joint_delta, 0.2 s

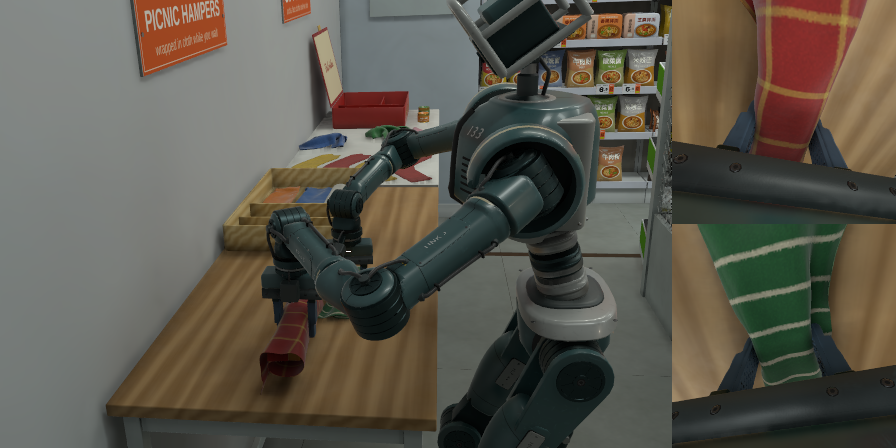R joints 67 40 -92 110 68 -80 -26, 389 -133 13, 0 1 -100, 99 15 0, 54. L joints 59 38 -67 102 67 -97 -32, 448 162 71, 0 0 -100, -100 0 0, 49. Torso joints 419. Base. Camera 175 1332 706, 15 -93 -34, -99 -14 -4

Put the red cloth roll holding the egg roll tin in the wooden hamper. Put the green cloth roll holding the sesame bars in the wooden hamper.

R501498500498502497500496 L501500500500500499500498 B500500500
